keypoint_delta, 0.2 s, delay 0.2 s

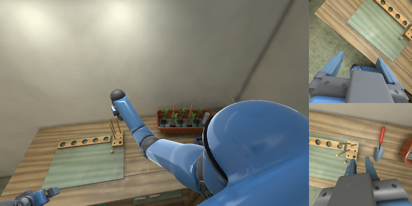R -220 670 590, -12 97 23, 88 0 48, 28. L -446 644 122, -26 91 33, 78 0 62, 94. Base. Camera 956, 0 68 73, 100 0 0

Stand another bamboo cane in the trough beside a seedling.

R431518478494500480480501500 L500500500 B500500500
